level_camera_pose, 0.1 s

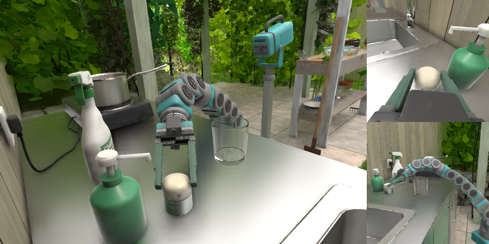R -35 250 342, 0 42 -91, -100 0 0, 54. Camera 1222, -3 36 93, 100 8 0
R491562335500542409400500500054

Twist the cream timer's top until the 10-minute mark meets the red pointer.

R491565335494544410400500507044
